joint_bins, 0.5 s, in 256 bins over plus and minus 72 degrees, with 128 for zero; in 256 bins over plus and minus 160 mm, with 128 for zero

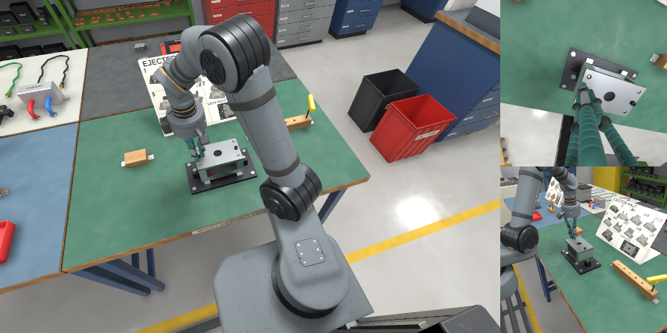R joints 5 -35 24 108 -15 55 -46, 520 162 126, 1 0 -100, 88 -47 1, 12. Torso joints 775. Base. Camera 9 147 748, 54 -18 -82, -31 -95 0

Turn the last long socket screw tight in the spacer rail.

121 138 126 131 128 127 231 0 128 128 128 128
